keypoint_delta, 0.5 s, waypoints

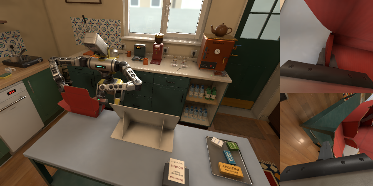R -631 742 1037, 50 76 -41, 68 -64 -35, 0. L -318 747 849, -14 83 -54, -96 1 27, 9. Base. Camera 800, 1 54 84, 100 -3 0

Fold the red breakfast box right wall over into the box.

R549421460457521508464529512 L501506501508499495491499500 B500500500
